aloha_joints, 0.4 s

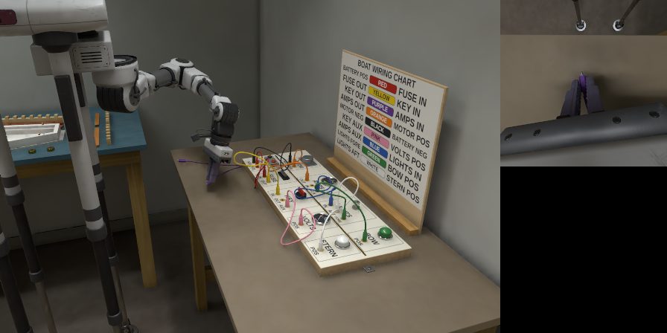R joints -55 89 103 137 -97 -80 -93, 491 -85 49, -29 -6 -96, -23 97 1, 11. Torso joints 654. Base. Camera 234 -1336 700, 27 86 -43, 95 -30 -1
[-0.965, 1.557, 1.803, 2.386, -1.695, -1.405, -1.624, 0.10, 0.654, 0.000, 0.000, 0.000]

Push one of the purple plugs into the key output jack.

[-0.438, 1.574, 1.828, 2.488, -1.306, -1.481, -2.369, 0.00, 0.654, 0.000, 0.000, 0.000]
